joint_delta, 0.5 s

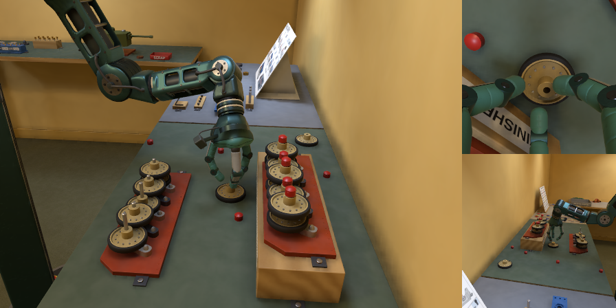R joints 44 21 85 -36 -86 -119, 357 -358 58, 0 -1 -100, 32 95 -1, 32, tips 0 -24 152, 21 12 152, -21 12 153. Torso joints 725. Base. Camera -33 -985 500, 47 76 -46, 86 -52 2

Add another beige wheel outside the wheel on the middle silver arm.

R486497509507499481501i499500500m500500500 B500500500
